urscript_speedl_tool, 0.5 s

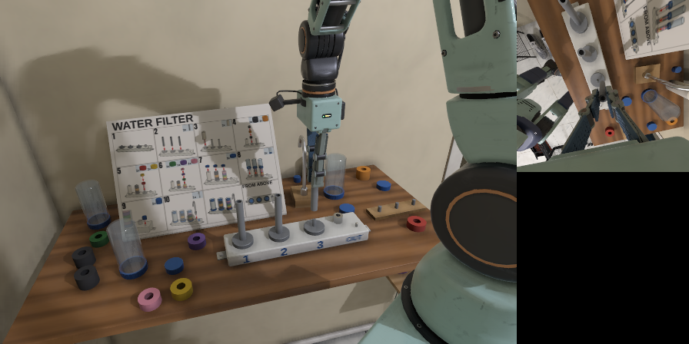R 108 344 620, 0 100 0, -19 0 98, 15. Base. Camera 1367, -2 47 88, 100 5 0

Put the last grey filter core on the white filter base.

speedl(in_tool([0.014, -0.029, 0.019, 0.01, -0.05, 0.00]), a=5)
rq_move(238)
set_base([0.000, 0.000, 0.000])
